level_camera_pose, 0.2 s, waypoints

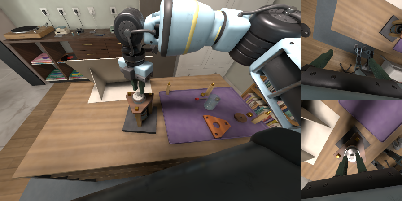R -49 282 300, 0 100 0, 83 0 -56, 24. L -343 120 45, 0 100 0, 97 0 26, 110. Base. Camera 503, 0 76 65, 100 0 0
R488570325500600500583500444024 L414530261500600500597500526110 B500500500

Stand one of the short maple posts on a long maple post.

R494568332500600500585500447024
